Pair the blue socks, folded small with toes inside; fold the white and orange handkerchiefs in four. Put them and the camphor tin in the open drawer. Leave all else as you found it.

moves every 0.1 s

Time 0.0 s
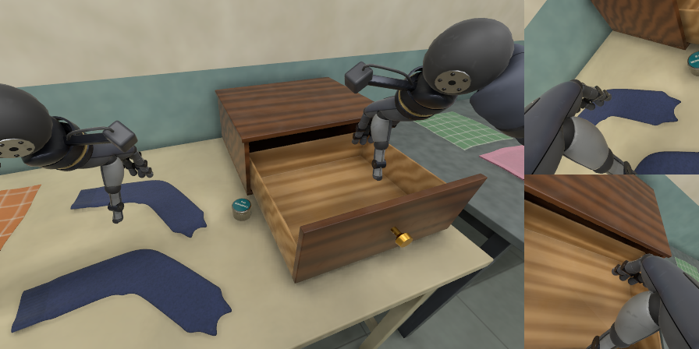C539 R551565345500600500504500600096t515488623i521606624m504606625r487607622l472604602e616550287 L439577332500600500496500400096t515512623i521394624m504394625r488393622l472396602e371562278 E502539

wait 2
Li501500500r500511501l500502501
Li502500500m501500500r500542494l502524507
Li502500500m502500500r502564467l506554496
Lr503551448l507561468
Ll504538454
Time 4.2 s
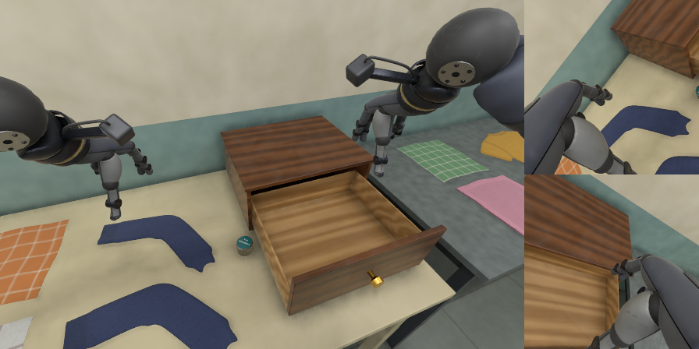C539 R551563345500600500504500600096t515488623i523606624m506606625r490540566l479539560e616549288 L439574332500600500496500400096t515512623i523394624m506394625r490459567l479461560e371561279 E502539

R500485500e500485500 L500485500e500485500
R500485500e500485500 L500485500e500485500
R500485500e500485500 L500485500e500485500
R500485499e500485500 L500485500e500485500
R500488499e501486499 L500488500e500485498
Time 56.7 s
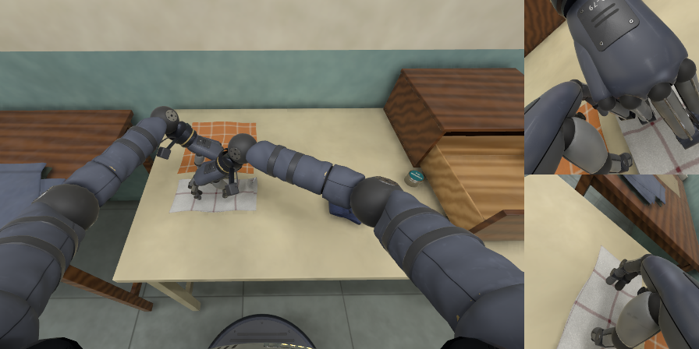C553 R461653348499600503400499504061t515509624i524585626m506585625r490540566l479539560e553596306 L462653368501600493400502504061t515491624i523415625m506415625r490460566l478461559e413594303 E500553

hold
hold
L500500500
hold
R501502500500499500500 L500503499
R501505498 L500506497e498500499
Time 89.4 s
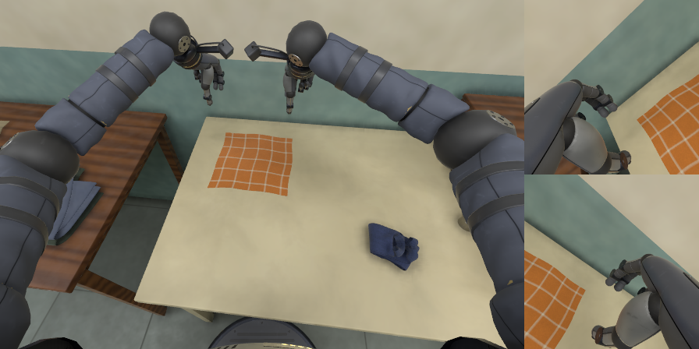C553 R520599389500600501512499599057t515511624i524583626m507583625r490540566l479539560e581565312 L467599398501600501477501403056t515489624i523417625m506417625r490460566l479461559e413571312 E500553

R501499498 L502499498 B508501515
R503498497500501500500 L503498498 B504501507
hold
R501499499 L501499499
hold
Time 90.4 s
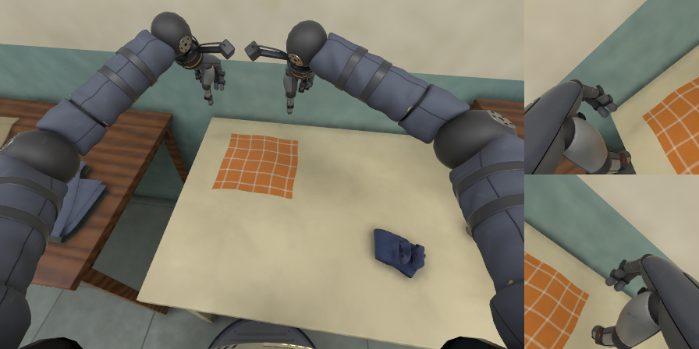C553 R520599389500600501513499599057t515511624i524583626m507583625r490540566l479539560e580565314 L467598398501600502477502403056t515489624i523417625m506417625r490460566l479461559e413571313 E500553

R501514499 L501514500
R502527500 L502527500
R503538500 L503539500
R504547499500501500500 L503546500500501500500
R504549499e502521493 L503548500
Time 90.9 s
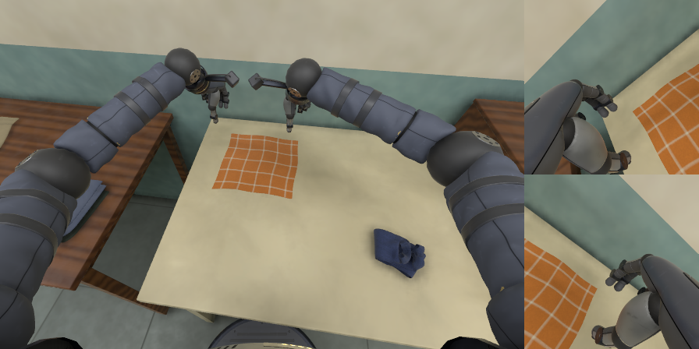C553 R521617388500600501514499599057t515511624i524583626m507583625r490540566l479539560e581573312 L468617398500600501476501403056t515489624i523417625m506417625r490460566l479461559e414579311 E500553

R504549498e501521493 L504550499
R504549498e500521493 L504550499
R503549498e497521493 L504548500
R503547499501501500500e495520493 L503546500500501500500
R503542499 L503542500
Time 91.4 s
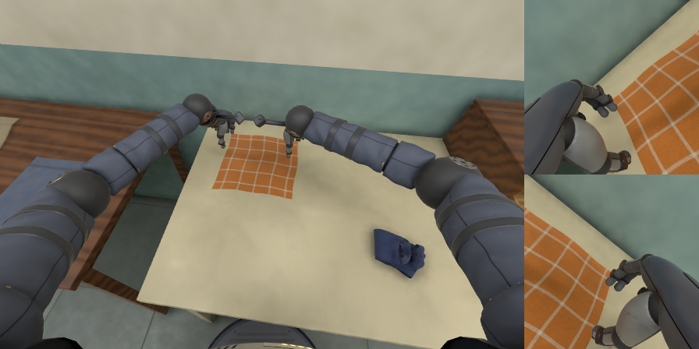C553 R523644387500600501514499599057t515511624i524583626m507583625r490540566l479539560e580585308 L470644398500600501475501403056t515489624i523417625m506417625r490460566l479461559e418590308 E500553

R502535499 L502536500
R501524499 L502524499
R500514499 L500514499
R500506500 L500505500
hold
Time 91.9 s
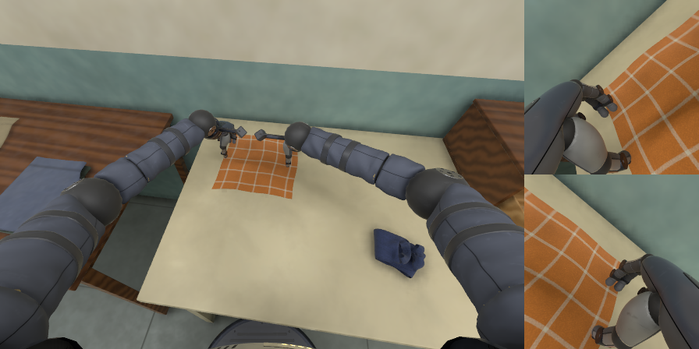C553 R524653387500600502514498599057t515511624i524583626m507583625r490540566l479539560e577590306 L471653398500600501475501403056t515489624i523417625m506417625r490460566l479461559e422594306 E500553

hold
R502503499 L501503498
R503507497 L502508497
R504513496 L503513495500499500500
R504516496500499500500 L504516494
R503517497 L503517495
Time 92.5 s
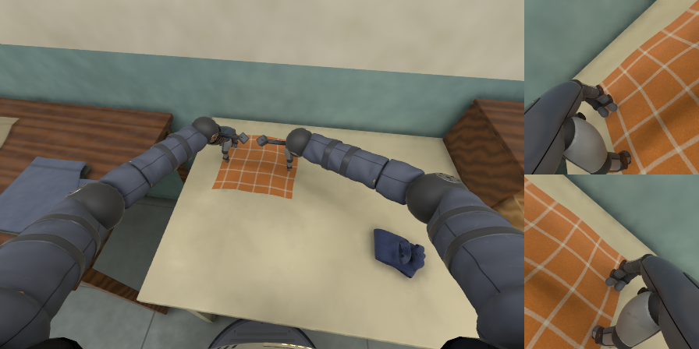C553 R525658386500600502514498599057t515511624i524583626m507583625r490540566l479539560e578592305 L472658396500600501476501403056t515489624i523417625m506417625r490460566l479461559e423597305 E500553

R502514499 L501515497
R500510500 L500510499
R500506500 L500505500
R500504499
hold
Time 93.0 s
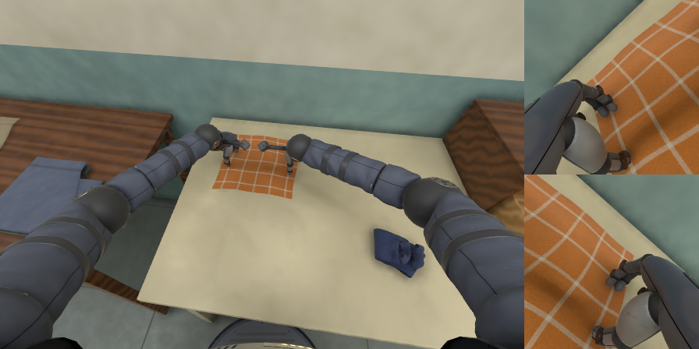C552 R525662386500600501514499599057t515511624i524583626m507583625r490540566l479539560e577594305 L472663396500600501476501403056t514488624i523417625m506417625r490460566l479461559e425598305 E500553

hold
Rt500505500i500496499m500495500 Lt501494500i500505500m500505500
hold
Ri500495500m500495500 L500502501i500505500
Rt501505500i500495500m500495500 Lt500495500i500505500m500505500
Ri500495500m500495500 Li500505500
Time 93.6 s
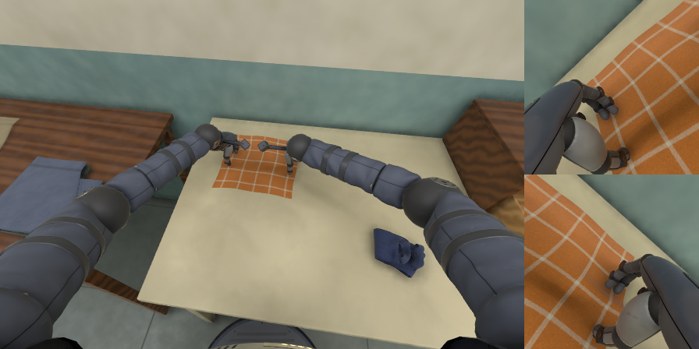C552 R525662386500600501514499599050t514513624i524577625m507577625r490540566l479539560e577594305 L472663396500600501476501403046t515484624i523423625m506423625r490460566l479461559e425598305 E500553

Rt501500500i500495500m500495500 Li500505500m500504500
Ri500496500m500495500 Lt500496500i500505500m500504500
Ri500496500m500495500 Li500505500m500504500
Ri500495500m500495500 Lt501496500i500505500m500504500
Rm500495500 Lt501496500i500505500m500504500
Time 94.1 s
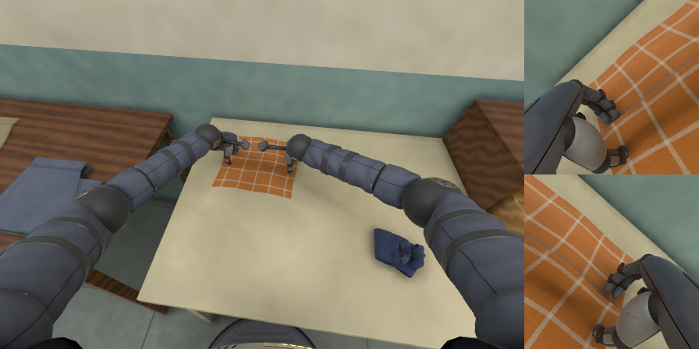C552 R525662386500600501514499599043t515512624i524570625m507569625r490540566l479539560e577594305 L472663396500600501476501403036t514481624i524431626m506430625r490460566l479461559e425598305 E500553

Ri500496500m500495500 Lt501495500i500505500m500504500
Ri500495500m500495500 Li500506500m500504500
Rm500495500 Lt500495500i500506500m500504500
Ri500495500m500495500 Lt500495500i500506500m500504500
Ri500495500m499495500 Lt500495500i500506499m500504500
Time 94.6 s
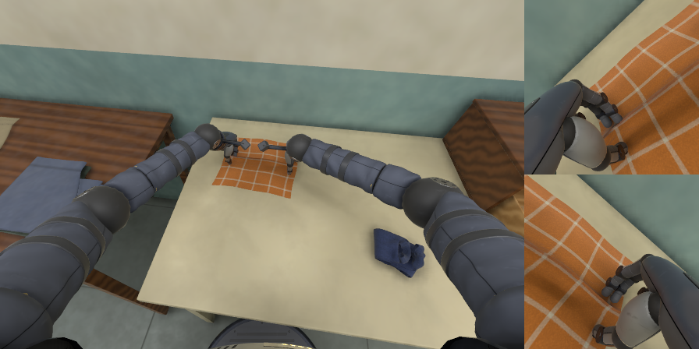C552 R525662386500600501514499599036t515512624i524563625m507562625r490540566l479539560e577594305 L472663396500600501476501403024t515477624i524439626m506436625r490460566l479461559e425598305 E500553

Ri500495500m499495500 Lt500495500i500506499m500504500
Ri500495500m500495500 Lt500495500i500506500m500504500
Ri500495500m500495500 Lt500494500m500504500
Ri500495500m500495500 Lt500494500i500505500m500504500
Ri500495500m500495500 Lt500494500i500506500m500504500
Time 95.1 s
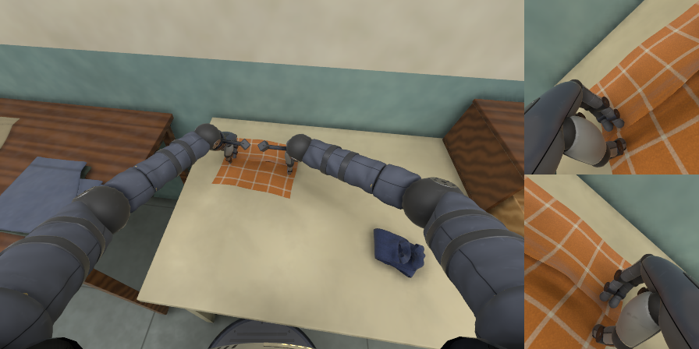C552 R525662386500600501514499599028t515512624i524555625m506554625r490540566l479539560e577594305 L472663396500600501476501403012t515472625i524446626m506442625r490460566l479461559e425598305 E500553

Ri500495500m500495500 Lt500493499i500506499m500505500
Ri500495500m500495500 Lt500492499i499506498m500505500
Ri500495499m500495500 Lt501493500i499504499m500505500
Rt500509500i499499499m500499499 Lt500494500m500504500
Rt501514500i499497499m500498499r500501498l500500498 L499503500t500494500m500505500
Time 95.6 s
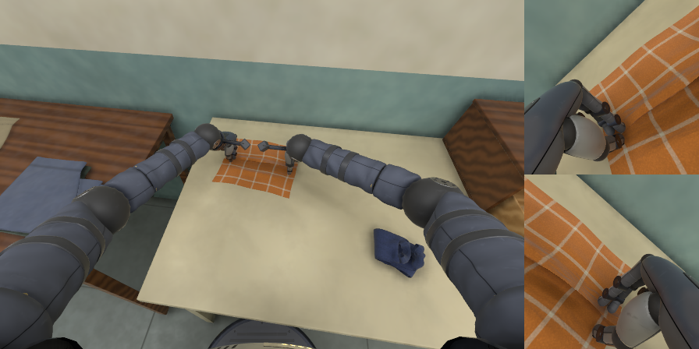C552 R525662386500600501514499599020t515513624i524548625m506547625r490540566l479539560e577594305 L472662396500600501476501403000t515465625i524453625m506448626r490460566l479461559e425598305 E500553

Rt501515499m500498498r500500497 Lt500492499m500505500
Rt501512499i499496499m500497499l501500497 Lt500492499m500501499
Rt501509499i499496499m499497500r500500497 Lm500502499
Rt500506499r500500497l501501498 Lt501490497i499503499m500505497r500500499l500500499
Rm500498500l500500498 Lt501489496i499504498m500507497r500500497l500500497
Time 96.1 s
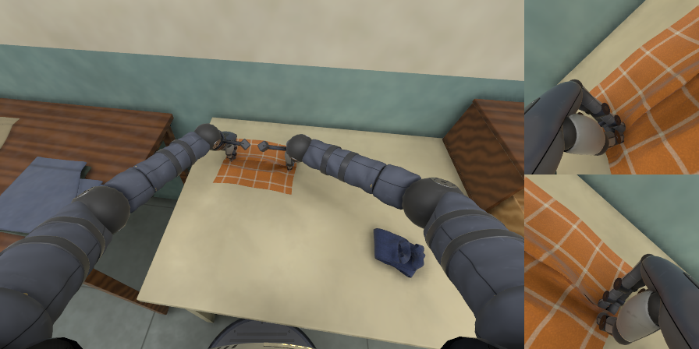C552 R525663386500600501514499599001t516528623i522544623m506544624r491540561l479540556e577594305 L472662396500600502476502403000t515462626i524453625m507448626r490460566l479461559e425598305 E500553

Rt500504500i500499500r500500497l500500498
Rl500500498 Li499503499r500500497
Rt500504500r499501498l500501498 Lr500500497l501499498
Rt500505499 Ll501499498
Rr499501499l500501499 Lr500500497l501499498
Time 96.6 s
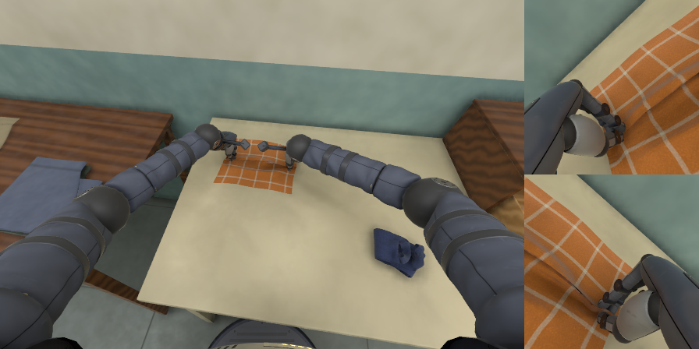C552 R525662386500600501514499599000t515529624i522544623m506544624r490541558l479541553e577594305 L472662396500600502476502403000t516461625i524453625m507448626r490460561l479460555e425598305 E500553

Rr500502499 Ll500500498
Lr500499498
L499503500l500499498
R500502500 L499502500
R500500500 L499500500r499499499
R500496501e503495502 L499497500
R500492501 L499492500r500499499e495495502
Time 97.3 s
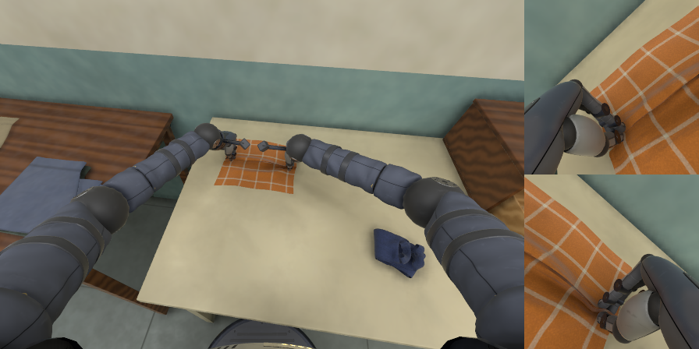C553 R525662386500600501514499599000t515529624i523544623m506544624r490542557l478541553e577593304 L472662395500600501476501403000t515460625i524453625m507450625r490459558l479459552e424598304 E500553

R500490500 L500490500e495494503
R500491499 L500491500
R500494500 L500495499
R500497500 L500497500
R500499500 Lt500495499i499498500m499500500r500500501l500500501
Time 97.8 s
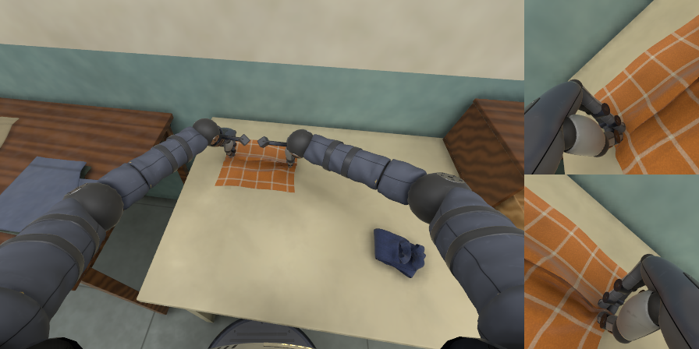C553 R525658386500600502514498599000t515529624i523544623m506544624r490542557l478541553e579592305 L472658395500600501476501403000t515460625i524453625m507452625r490458557l479459552e422596305 E500553

Lr500501503l500501503
Lt500496499i500498500m499499500r500501504l500501504
Lr500501504
Lr500500503l501501503
Li500499500
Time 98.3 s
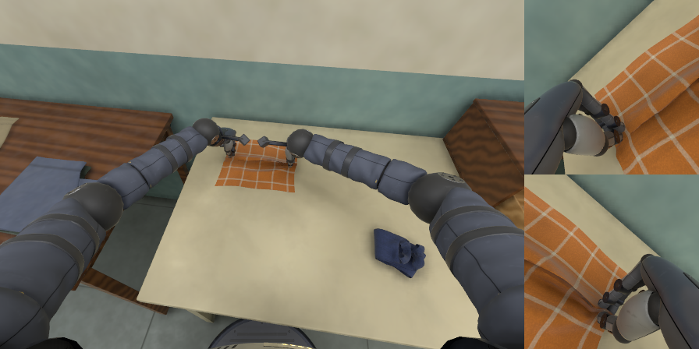C553 R525658386500600502514498599000t515529624i523544623m506544624r490542557l478541553e579592305 L472658395500600501476501403000t514460625i523452625m506450625r490459563l479460557e422596305 E500553

hold
hold
Lm500501499
hold
Li501498500l500500499
hold
Lr500500499
hold
hold
hold
hold
hold
Lr500500501
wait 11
Lt500497499
hold
hold
Lt501496498
Lr499500500
Lr499500499
Lt501495499i501495502
Lt500500499i502491502m501496500
Lt500509500i502486501m501487501r500500502l500500502
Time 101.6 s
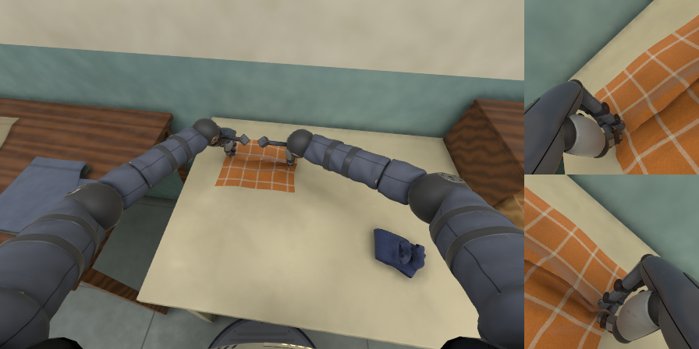C553 R525658386500600501514498599000t515529624i523544623m506544624r490542557l478541553e579592305 L472658395500600501476501403000t515460624i524448626m506448625r490459563l479461557e422596305 E500553

Lt500516500i501482500m500487500
Lt500515501i500485500m500485501
Li499490499m500491500r500500502l500500502
Lt501503500i499497499
hold
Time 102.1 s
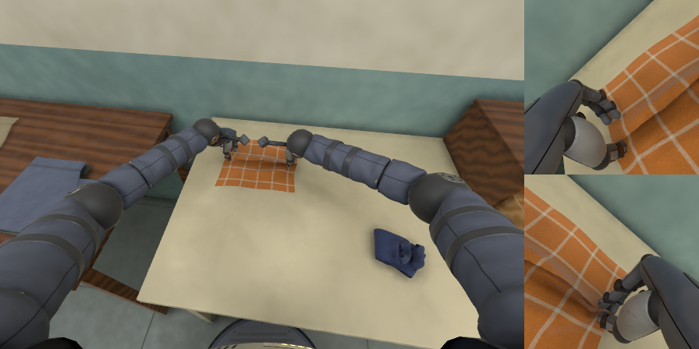C553 R525658386500600502514498599000t515529624i523544623m506544624r490542557l478541553e579592305 L472658395500600501476501403029t515475624i524431625m507431625r490459566l478461560e422596305 E500553

hold
Ll501500500
hold
hold
L500500500
hold
hold
L500501500
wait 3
L500502500
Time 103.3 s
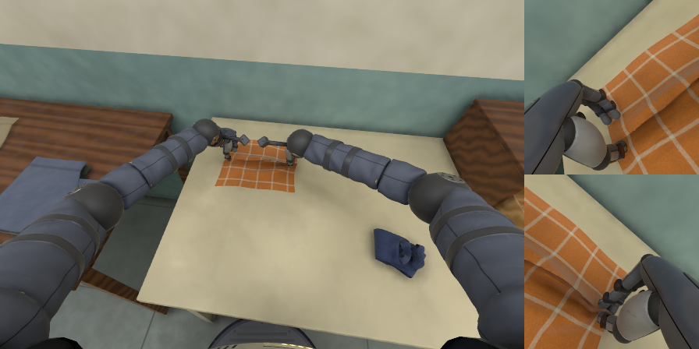C553 R525658386500600502514498599000t515529624i523544623m506544624r490542557l478541553e579592305 L472659395500600501476501403029t515475624i524431625m507431625r490459566l479461560e422596305 E500553

L500504500
L500507499
L500510499
L500509500
L500506500t500505500i500495500m500495500
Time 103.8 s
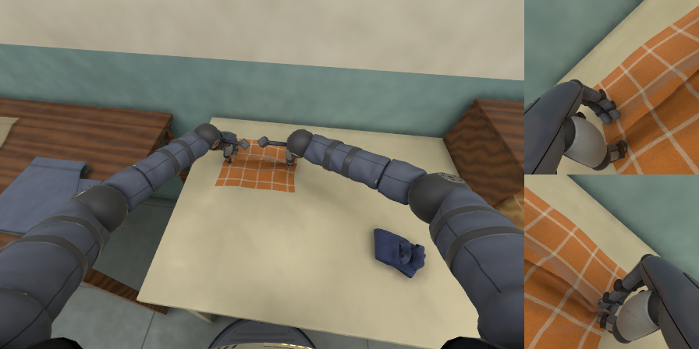C553 R525658386500600502514498599000t515529624i523544623m506544624r490542557l478541553e579592305 L472662395500600501476501403029t515476624i524431625m507431625r490459566l479461560e424597305 E500553

Lt500513500i500486500m500487500
Lt500518500i500485500m500485500
Lt500519500
Lt500515499
Lt500510499
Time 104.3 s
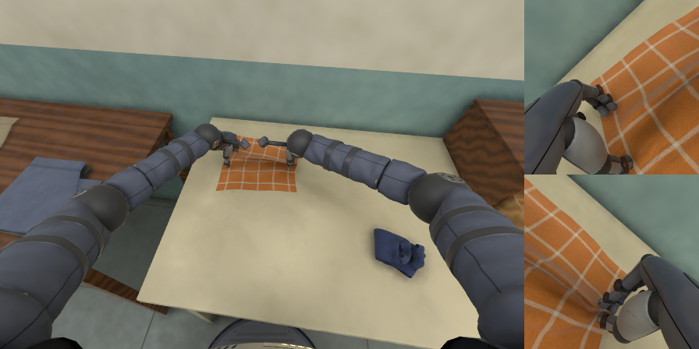C553 R525658386500600502514498599000t515529624i523544623m506544624r490542557l478541553e579592305 L472663395500600501476501403064t515495624i524416625m507416625r490459566l479461560e424597305 E500553

hold
Lt500501500i500501500m500500501
L500500500t501492501i500503500m500502500r500500499l500500499
L500499500t501489501i500504500m500503500r500500497l500500497
L500497500t500490501m500503500l501500497
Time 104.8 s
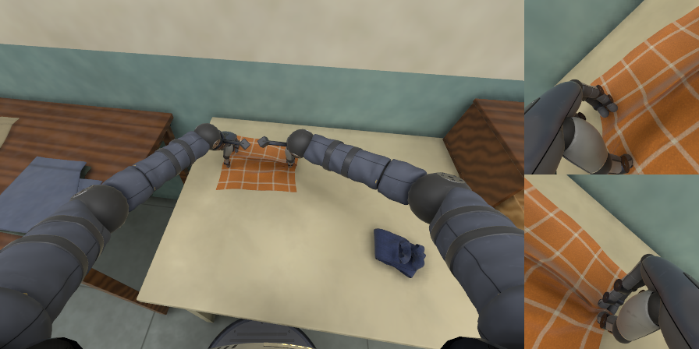C553 R525658386500600502514498599000t515529624i523544623m506544624r490542557l478541553e579592305 L472662395500600501476501403057t515491624i524419625m506418625r490459564l479461558e424597305 E500553

L500497500t500493500i500503500m500503500r500500497
L500497500t500502500i500496500m500496500r500500502l500500502
Lr500500502l500500502
Lt500504500
Lr500500501l500500501
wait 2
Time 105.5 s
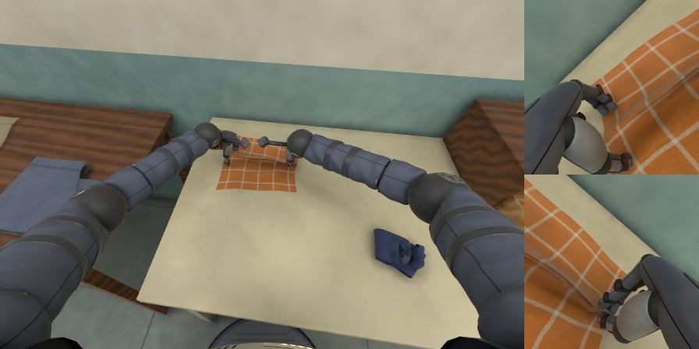C553 R525658386500600502514498599000t515529624i523544623m506544624r490542557l478541553e579592305 L472661395500600501476501403061t515491624i524415625m507415625r490460566l478461559e424597305 E500553

hold
L500501500
L500503500
L500504499
L500504499
hold
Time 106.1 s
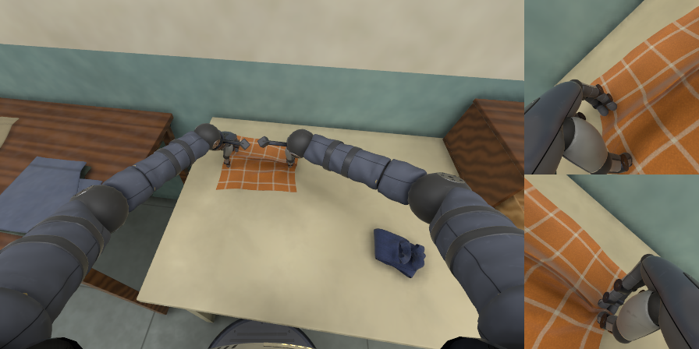C552 R525658386500600502514498599000t515529624i523544623m506544624r490542557l478541553e579592305 L472662395500600501476501403061t515491624i524415625m507415625r490460566l478461559e424598305 E500553

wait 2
Lt500494500i500505500m500505500
hold
Li500505500m500505500
Lt500495500i500505500m500505500
Li500505500m500505500
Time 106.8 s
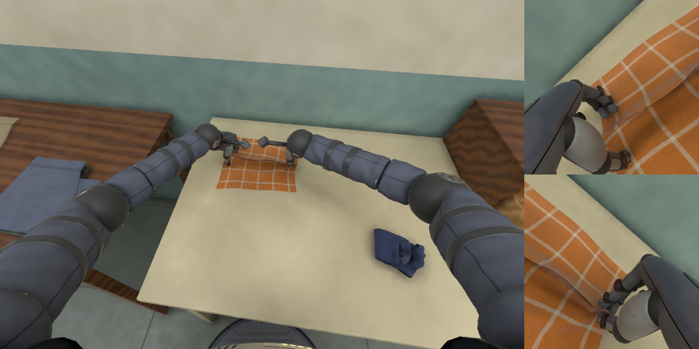C552 R525658386500600502514498599000t515529624i523544623m506544624r490542557l478541553e579592305 L472662395500600501476501403051t515487624i524421625m506421625r490460566l478461559e424597305 E500553

Lt500496500i500505500m500505500
Lt501495500i500505500m500504500
Li500505500m500504500
Lt501495500i500505500m500504500
Lt500495500i500504500m500504500
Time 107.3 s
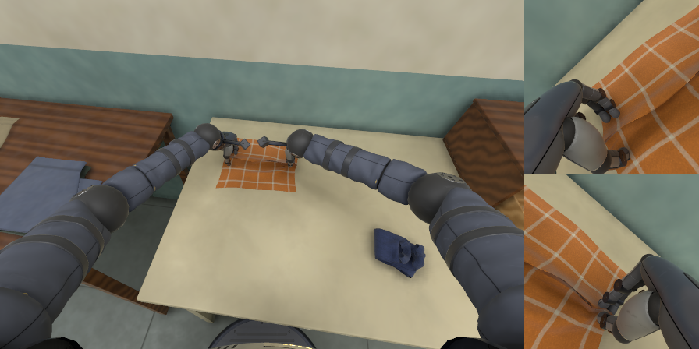C552 R525658386500600502514498599000t515529624i523544623m506544624r490542557l478541553e579592305 L472662395500600501476501403041t515484624i524429625m506428625r490460566l478461559e424597305 E500553

Lt500495500i500504500m500504500
Lt500495500i500504500m500504500
Lt501495500i500504500m500504500
Lt501494500i500504500m500504500
Lt501494500i500505500m500504500
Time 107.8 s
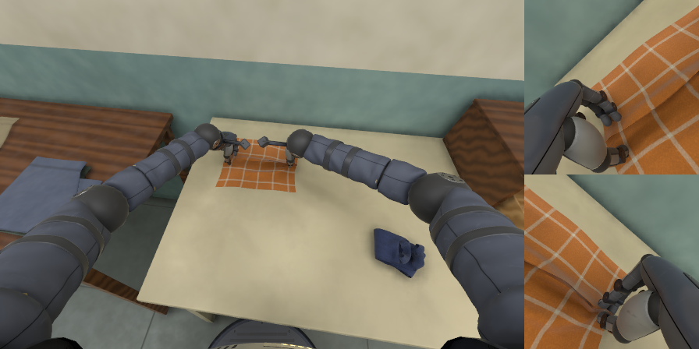C552 R525658386500600502514498599000t515529624i523544623m506544624r490542557l478541553e579592305 L472662395500600501476501403031t515481625i524435625m506434625r490460566l478461559e424597305 E500553

Lt500494500i500505500m500504500
Lt500494500i500505500m500504500
Lt500493500i500505500m500504500
Lt500493500i500505500m500504500
Lt501492499i500505500m500505500
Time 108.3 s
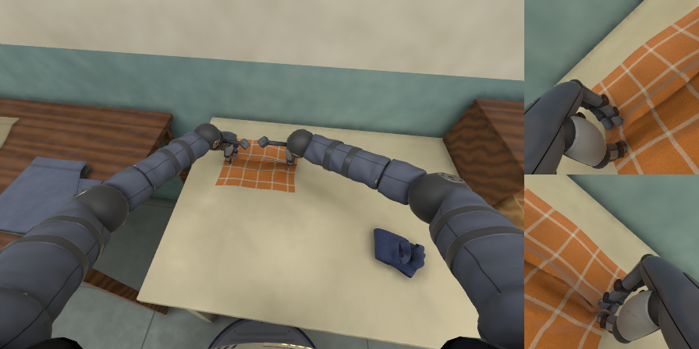C552 R525658386500600502514498599000t515529624i523544623m506544624r490542557l478541553e579592305 L472662395500600501476501403018t514475625i524443626m506440625r490460566l478461559e424597305 E500553

Lt501492499i500505500m500505500
Lt500493499i500506500m500505500
Lt500494500i500506499m500505500
Lt500495500i500506498m500505500
Lt500495500m500505500
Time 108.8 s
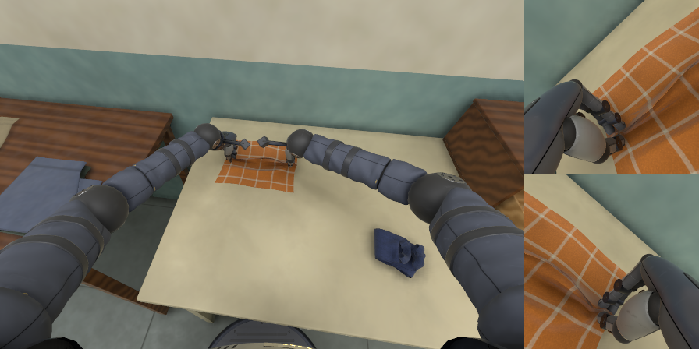C552 R525658386500600502514498599000t515529624i523544623m506544624r490542557l478541553e579592305 L472662395500600501476501403002t515467625i524451625m506448625r490460566l478461559e424597305 E500553

Lt500494500m500505500
Lt500493500i499502500m500505500
Lt500492499
Lt500494499i499500500m500502499
Lt501489497i498503499m499505498r500500499l501500499
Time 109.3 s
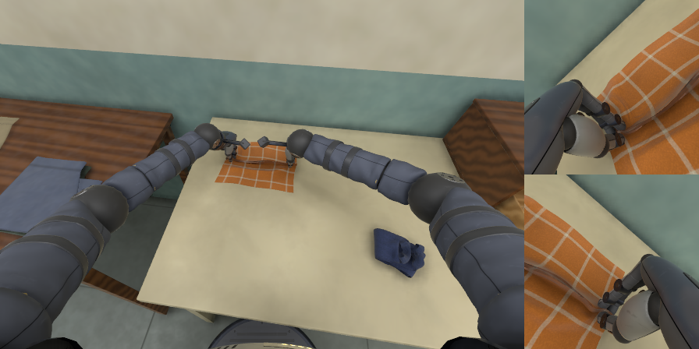C552 R525658386500600502514498599000t515529624i523544623m506544624r490542557l478541553e579592305 L472662395501600501476501403000t515465626i524451625m507451626r490460566l478461559e424597305 E500553

L499504500t501486496i498504498m499506497r500500497l501500497
hold
Lr500500497l501500497
Lr500500497l501500498
Ll500500498
Lr500500497l500499498
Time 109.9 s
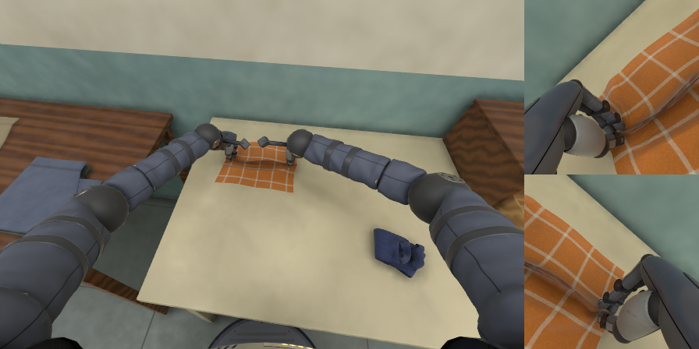C552 R525658386500600502514498599000t515529624i523544623m506544624r490542557l478541553e579592305 L472662396501600501476501403000t515464626i524451625m507452626r490460560l479461554e424597305 E500553

Ll500499498
Lr500499498
Ll500499499
Lr500499499l500499499
L499502500r500499499
L499500500
L499497500
L500493500
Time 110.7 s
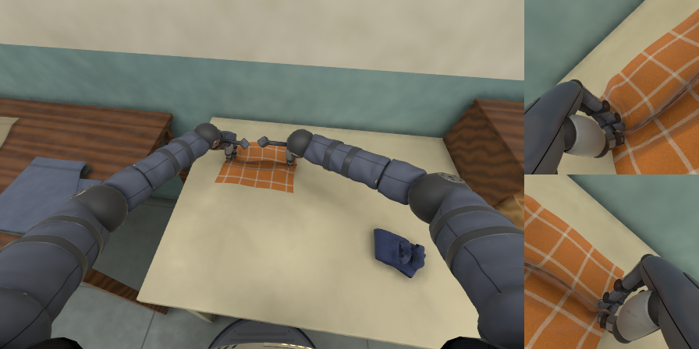C553 R525658386500600501514499599000t515529624i523544623m506544624r490542557l478541553e579592305 L472662395500600501476501403000t515464626i524451625m507452626r490458558l478459552e424597305 E500553

L500490500
L500491500
L500494500
hold
hold
